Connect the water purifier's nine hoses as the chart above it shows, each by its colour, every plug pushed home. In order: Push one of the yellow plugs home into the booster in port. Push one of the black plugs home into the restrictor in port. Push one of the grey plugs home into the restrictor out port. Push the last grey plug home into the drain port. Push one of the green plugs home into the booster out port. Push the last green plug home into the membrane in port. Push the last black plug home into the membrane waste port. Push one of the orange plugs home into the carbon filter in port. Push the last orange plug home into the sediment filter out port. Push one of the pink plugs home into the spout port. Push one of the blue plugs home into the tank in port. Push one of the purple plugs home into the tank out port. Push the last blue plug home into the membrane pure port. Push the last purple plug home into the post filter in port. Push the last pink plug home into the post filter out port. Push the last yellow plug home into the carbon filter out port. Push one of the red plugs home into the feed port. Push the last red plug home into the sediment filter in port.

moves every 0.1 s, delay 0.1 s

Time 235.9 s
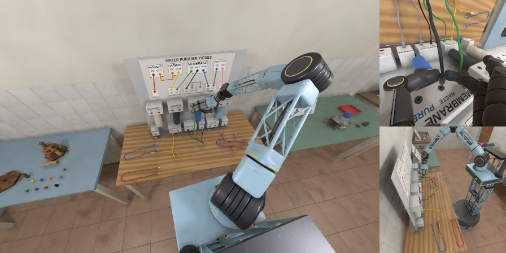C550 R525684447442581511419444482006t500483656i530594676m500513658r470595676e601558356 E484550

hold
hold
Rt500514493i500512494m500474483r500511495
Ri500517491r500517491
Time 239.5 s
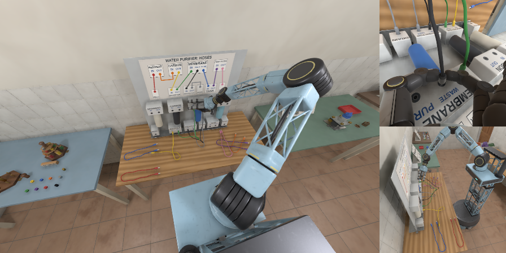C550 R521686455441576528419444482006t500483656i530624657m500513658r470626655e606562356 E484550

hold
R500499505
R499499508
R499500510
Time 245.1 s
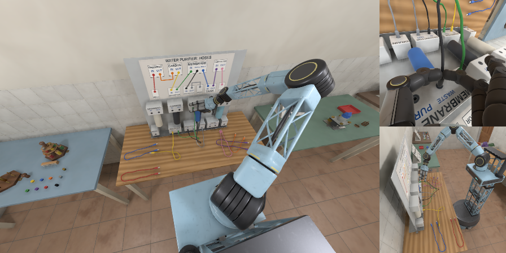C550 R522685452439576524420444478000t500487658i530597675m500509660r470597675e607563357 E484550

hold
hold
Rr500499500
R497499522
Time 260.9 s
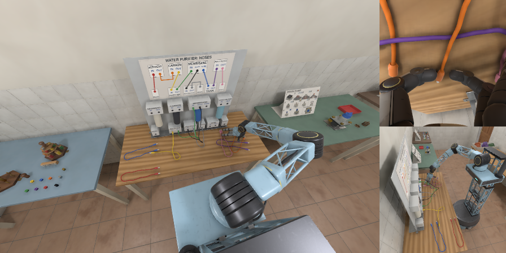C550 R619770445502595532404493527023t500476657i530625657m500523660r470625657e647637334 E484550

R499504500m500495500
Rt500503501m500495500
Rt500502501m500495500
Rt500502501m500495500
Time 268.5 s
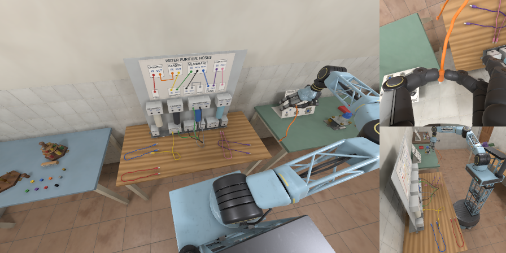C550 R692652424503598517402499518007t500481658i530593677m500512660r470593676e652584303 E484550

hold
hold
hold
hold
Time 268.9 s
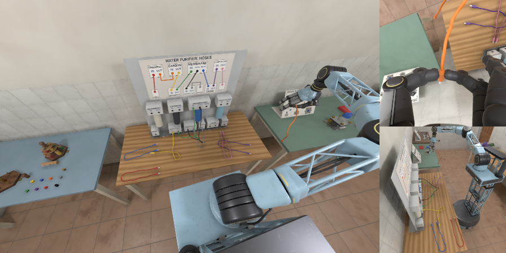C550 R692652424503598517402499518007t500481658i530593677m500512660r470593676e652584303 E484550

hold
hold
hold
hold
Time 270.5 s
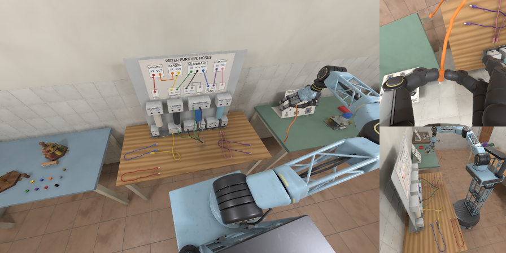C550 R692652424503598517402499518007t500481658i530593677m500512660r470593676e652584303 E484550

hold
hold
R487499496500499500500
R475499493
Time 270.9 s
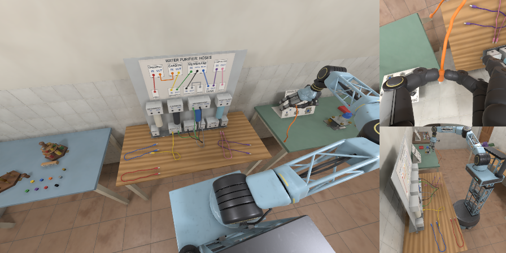C550 R692652424503598517402499518007t500481658i530593677m500512660r470593676e652584303 E484550

R469497492500498500500
R468497492500497500500t500511493i500501500m500485491r500501500e499491486
R466499492t500513492m500482489e499491486
R465498491500498501500t500514491m500479488e498489486
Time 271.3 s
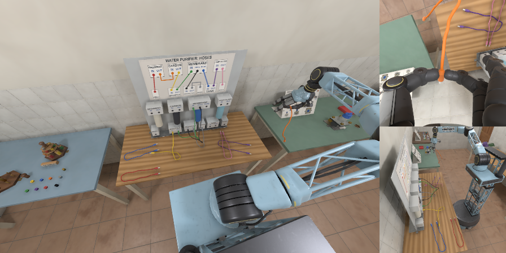C550 R678652420503598518401500514007t500481658i530594676m500512660r470594676e651579296 E484550

R461496491500497501500t500516490m500477485e497488487
R459498490499497501500t500517489m500475483e497489488
R458498489499497501500t500518488m500474482e496488488
R456498489500497501500e496487488
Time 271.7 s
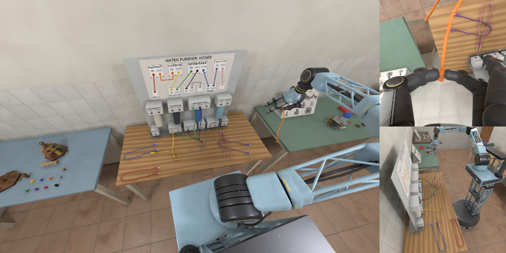C550 R661651416502598518401500511007t500482658i530595676m500512660r470595676e650573290 E484550

R452497488500497501500e495486489
R449496488500496501500e494486491
R446497487499496501500e493486492
R444497486499496501500e492485494
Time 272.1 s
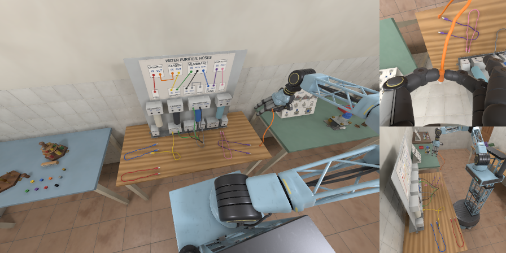C550 R639650411501598518400500506006t500482657i530595676m500512660r470595676e647567285 E484550

R441497485500496501500e491485496
R439496485500496501500e491485498
R439497486499496501500e490485502
R440498487499496501500e489485506
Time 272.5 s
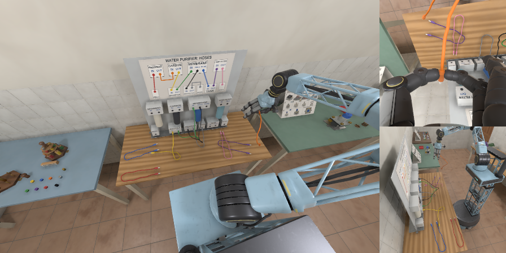C550 R616649406500598518400500501006t500482657i530595676m500512660r470595676e643559283 E484550

R439499488500496501500e489486509
R438500489500496501500e488486513
R438501490499497501500e487486518
R438501490499498501500e485486521
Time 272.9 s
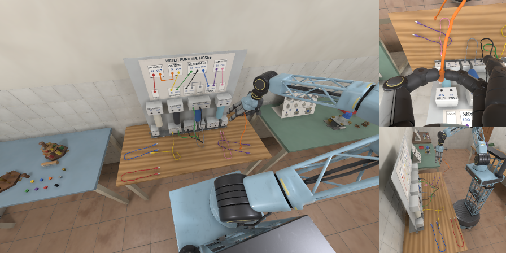C550 R586649400500598518400501495006t500482657i530595676m500512660r470595676e637552287 E484550

R438501490500497501500e484486523
R438501490500497501500e482486526
R438502491500497501500e479486528
R438502492500497501500e477487530
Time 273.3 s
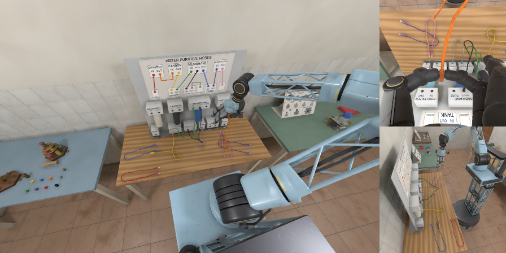C550 R559650396499598518400501491006t500482657i530595676m500512660r470595676e629545297 E484550

R438501491499497501500e474487532
R438501490499497501500e471487533
R438502490500497501500e469487534
R439502491e467488534
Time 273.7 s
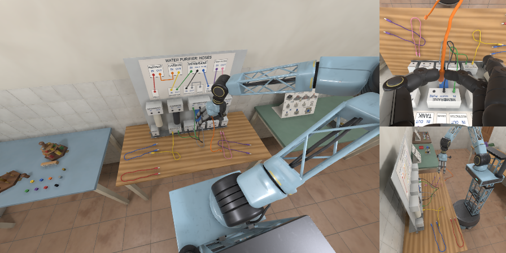C550 R532651392498598517401501487006t500482657i530595676m500512660r470595676e617537311 E484550

R442502492500498501500e466491533
R445502493499497501500e465493531
R449504496e466495531
R454507501500499501500e469501534
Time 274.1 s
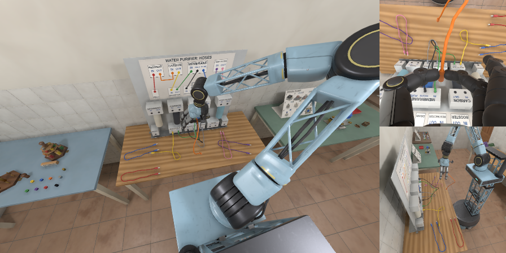C550 R507652389498599517401500484006t500482657i530595676m500512660r470595676e601532326 E484550

R456508505e481518543
R458510508500499501500e490534553
R459513512e483532551
R457513514e469520541
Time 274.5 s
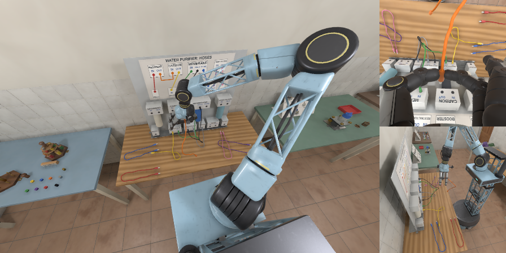C550 R488657392497599517401500483006t500482657i530595676m500512660r470595676e591539345 E484550

R453510514e461513534
R453509517500499502500e464512529
R469515532498498512500e489512516
R487522545495497523500e518516506
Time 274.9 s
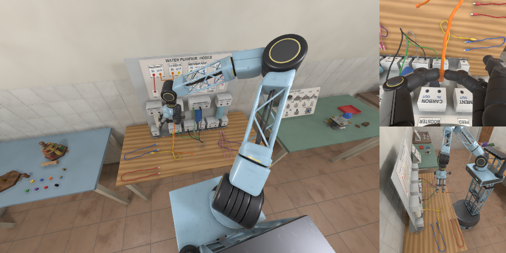C550 R468662399494599516402497482006t500482657i530595676m500512660r470595676e576547361 E484550

R502526549495496527500e534525506
R506528548496497527500e539538511
R504529546497498524500e538546514
R504526544498499521500e532551516
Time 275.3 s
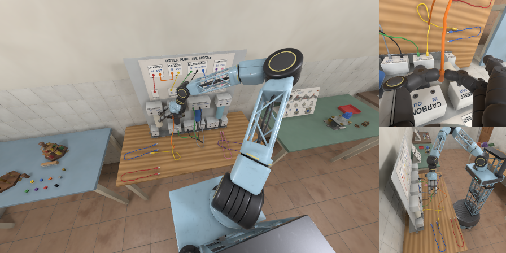C550 R466674420459591507410461480006t500482657i530594676m500512660r470594676e585558366 E484550

R503521540499499516500e524548515
R500514534500500509500
R497508525501501504500
R498503511
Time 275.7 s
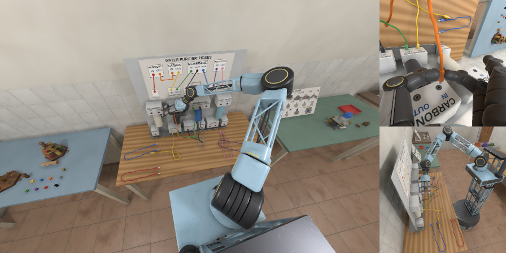C550 R466681436442582505420444479006t500482657i530594676m500512660r470594676e594578373 E484550

Rt500516489m500475484
R502499500t500515491i500499500m500478487r500499500
Rt500512493i500496501m500483491r500496502
Rt500508495m500488494
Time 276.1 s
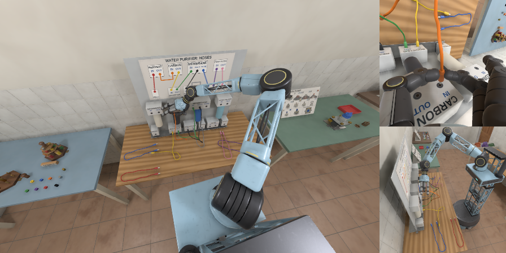C550 R466682438442581506420444479007t500482657i530594677m500512660r470594676e594580375 E484550

Ri500514493r500514493
Ri500517491r500517491
Ri500517491r500517491
Ri500516490r500516489
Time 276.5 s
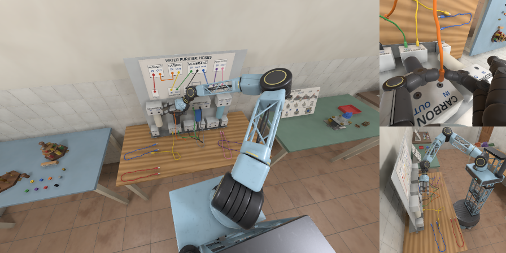C550 R466682438442581506420444479007t500481658i530605671m500512660r470605671e594579374 E484550

Ri500515490r500516489
Ri500513490r500514489
Ri500510491r500510492
hold
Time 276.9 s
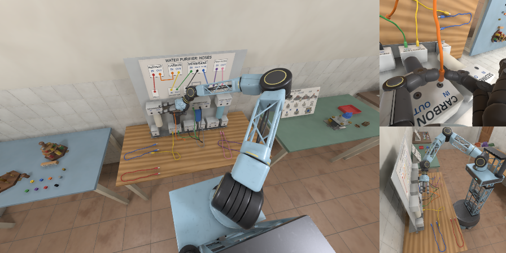C550 R466682438442581506420444479007t500481658i530621660m500512660r470623659e594579374 E484550

hold
hold
hold
hold
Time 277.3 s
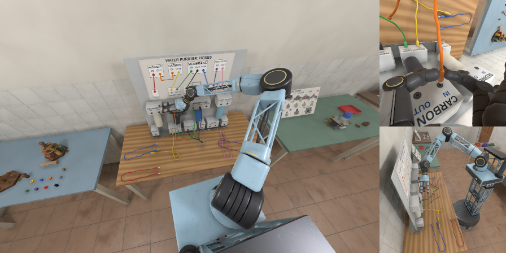C550 R466682438442581506420444479007t500481658i530626655m500512660r470626656e594579374 E484550

R498501503501502500500
R496503505503504500500
R495503505503504500500
R495502505503504501500
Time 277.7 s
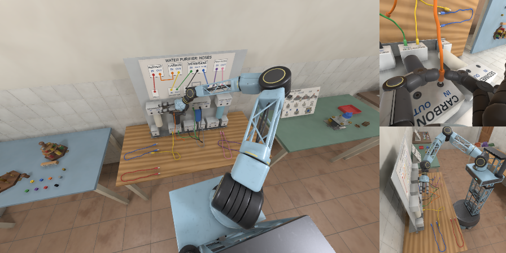C550 R465682439442581510419444481007t500481658i530626655m500512660r470626656e592578374 E484550

R497502506
R497503505
R496504505
R496503505
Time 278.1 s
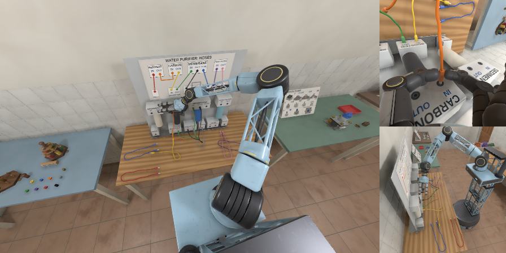C550 R463684442441580513419444482007t500481658i530626655m500512660r470626656e590576375 E484550

R498501505
R500499505
R500499505
R499499505
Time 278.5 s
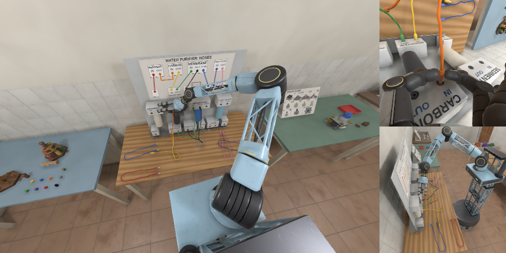C550 R463684443442580513419444482007t500481657i530626655m500512660r470626656e589578377 E484550

R499500505
hold
hold
hold
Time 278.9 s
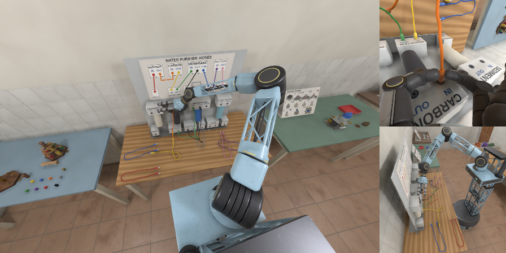C550 R463684444442580513419444482007t500481657i530626655m500512660r470626656e588578377 E484550

hold
hold
R499499505
R499500509
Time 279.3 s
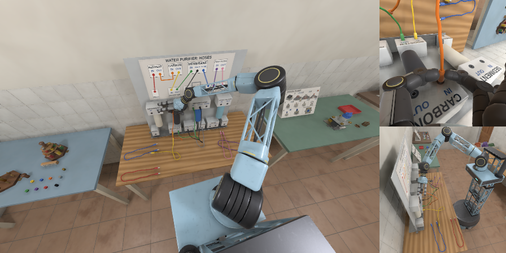C550 R463684444442580513419444482007t500481657i530626655m500512660r470626656e588578377 E484550

R498500512
R498500512
R498500508
hold
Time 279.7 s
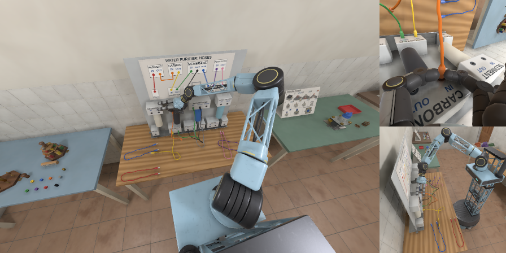C550 R462684447442580513419444482007t500481657i530626655m500512660r470626656e588580378 E484550

hold
hold
hold
R499500502t500506497i500500501m500491496
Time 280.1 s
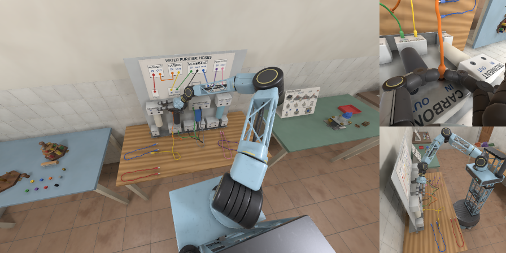C550 R462684448442580513419444482007t500481657i530626655m500512660r470626656e588580378 E484550

R499500499t500502499m500497499
R500501492500499500500t500499500i500499500m500501500
R501502485500497500500
R501503480500496500500t500499500m500501500
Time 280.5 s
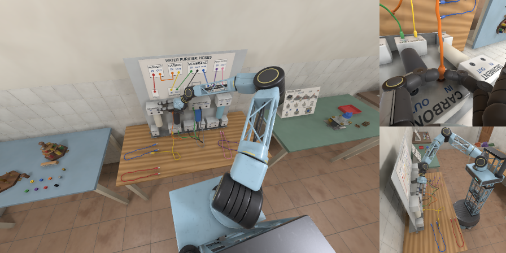C550 R462684446442580513419444482008t500481658i530627655m500512660r470626656e588579377 E484550

R501503481500497500500t500499500i500498501m500501500
R500502489500498500500t500496500i500504495m500503500
Ri500500499m500507500r500499501
Rt500497500
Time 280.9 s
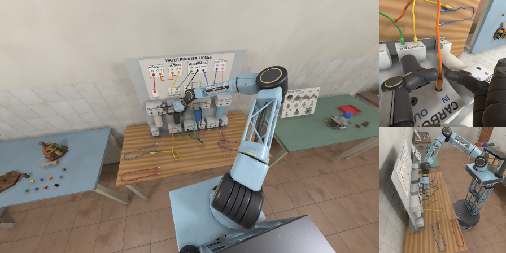C550 R463685439441580511420444478013t500479658i530619662m500515660r470626656e590578376 E484550

Rt500500501i500502498
Rt500504500i500508493m500497500r500499501
Rt500507500m500495500
Rm500495500
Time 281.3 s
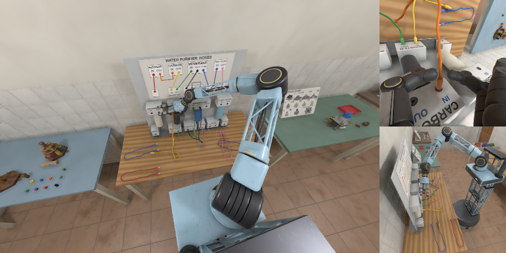C550 R463685439441580510420444478016t500478658i530618663m500518660r470625657e590578376 E484550

Rt500505500m500495500
Rm500495500
Rt500503500m500495500
Rt500504500m500495500
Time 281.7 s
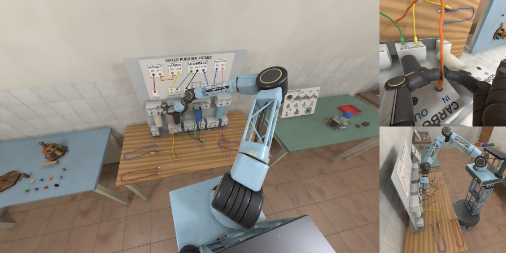C550 R463685439441580510420444478005t500483658i530622660m500512660r470625657e590578376 E484550

Rt500505500m500495500
Rt500505499m500494499
Rt500500499m500494499
Rt500504497m500493496
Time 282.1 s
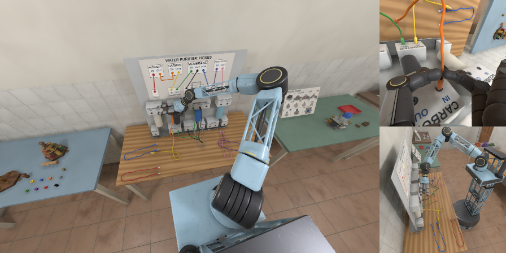C550 R463685439441580510420444478001t500485659i530622660m500509661r470625657e590578376 E484550

Rt500511493i500499500m500483489r500496503
Rt500518488i500496503m500475481r500493506
R499500504t500519487i500493506m500473479r500492507
R499500508t500518488i500494505r500492506
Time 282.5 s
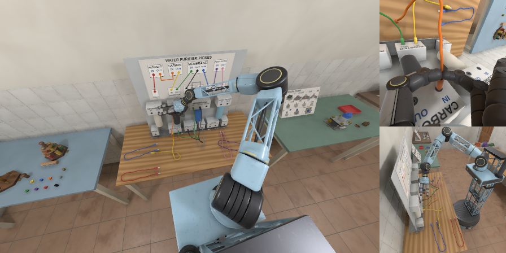C550 R463685439441580510420444478000t500487658i530616665m500506659r470620661e590578376 E484550

R498500511i500495503m500475481r500492506
R498500513i500496503r500492506
R498500515i500498501r500492505
R497500514i500501499r500492505
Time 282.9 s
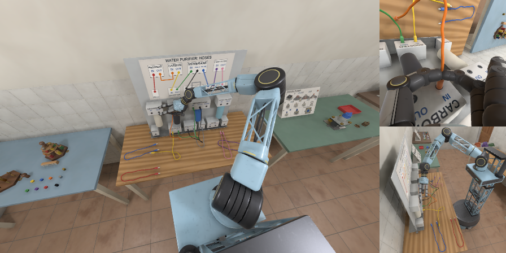C550 R462685442441580511420444478000t500488657i530608671m500506659r470612667e589580378 E484550

R497499514r500496502
R497499514500500500500i500497502r500495503
Ri500495503r500495503
Rm500475482r500495503
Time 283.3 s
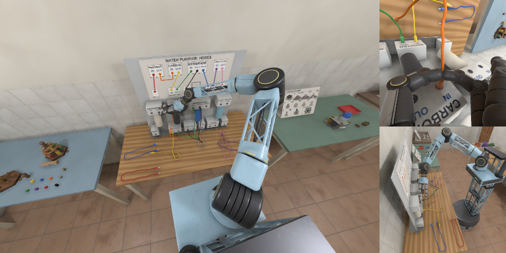C550 R462685443441580510420444479000t500488657i530607671m500506659r470604672e589580378 E484550

R498499513i500498501r500497501
R498499510t500510493i500505497m500484489r500505497
R499499506t500498498i500513491m500502497r500514491
R500500502t500489501i500517487m500515501r500516490e503503500
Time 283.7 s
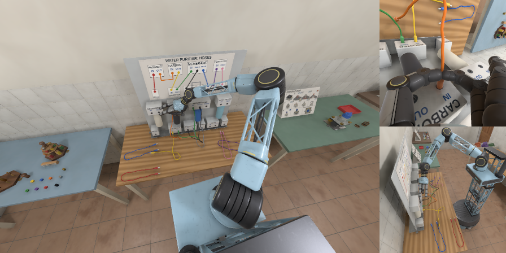C550 R462685442441580511420444479000t500487657i530606671m500505658r470603673e589580378 E484550

R502499498t500487502i500515488m500518502r500516489e505502499
R507492492t500488501i500511491m500517502r500513490e508495494
R512486483500498498500t500494500m500507501r500509492e510485488
R518485473502493491500t500499500m500501500e502470483
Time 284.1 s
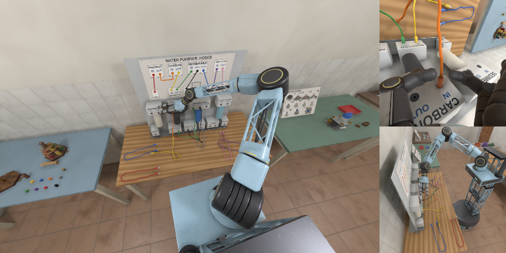C550 R464684440441580511420444478022t500476658i530622659m500522660r470620661e591579375 E484550

R520490463504488484500m500498500e490458481
R517500455508485479500e480456483
R513509452511485477500r500503497e474460487
R507515459511490483500e469464490
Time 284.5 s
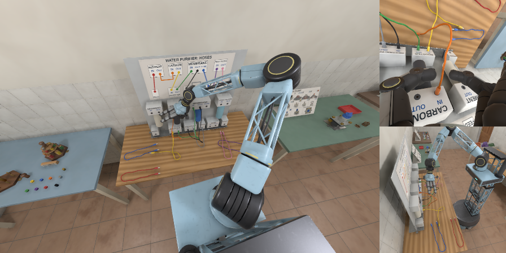C550 R472681422461591510415468459024t500475658i530625657m500523660r470621661e589563368 E484550

R501517468510496491500r500503497e464465489
R498518472509498495500e458465489
R498518473508499498500r500503497e458471490
R496517475505502501500r500503497e469483495
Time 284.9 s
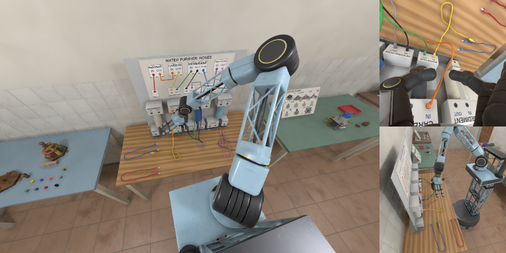C550 R473689409472593522415486450024t500475658i530625657m500523660r470619662e573547363 E484550

R495517476502504503500r500503497e486500504
R494518478500505504500r500506494e508519515
R493519478501507504500e519533522
R491520478502512503500e516542528
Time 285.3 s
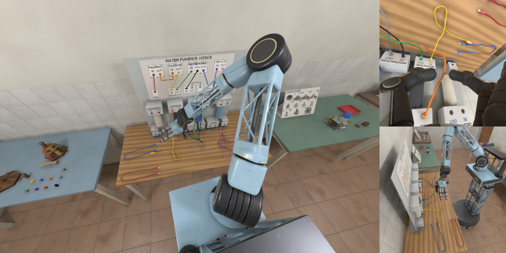C550 R470697399469591527412484455024t500475658i530625657m500523660r470618663e567547365 E484550

R489521479502516503500
R488522479502517503500
R487527476500521500500
R486533473497526496500
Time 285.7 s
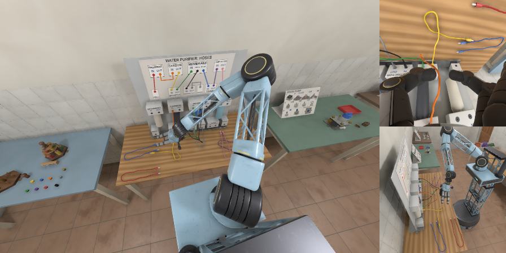C550 R466707390473589536405481477024t500475658i530625657m500523660r470619662e571566377 E484550

R485537473493527493500
R488537475488526491500
R493531477488521493500e463532515
R496522478492513496500e478526510
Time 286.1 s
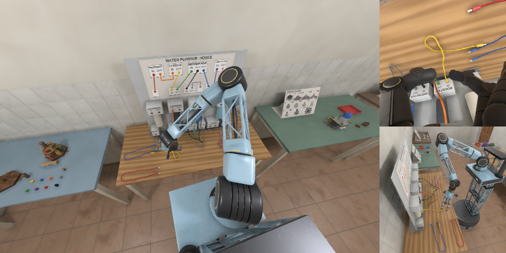C550 R461722379495595530402489518024t500475658i530625657m500523660r470619662e551584390 E484550

R498513484496506498500
R499505492
hold
hold
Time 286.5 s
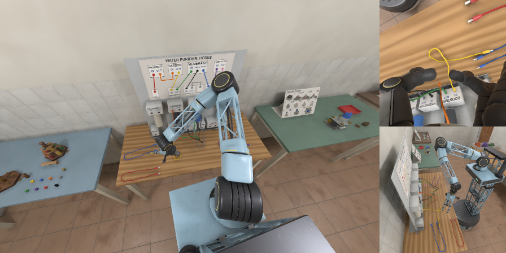C550 R460727373500597525404493526024t500475658i530625657m500523660r470619662e545592393 E484550

hold
R500500500
R500499500499499500500
R500495500495495500500
R500491501491490500500
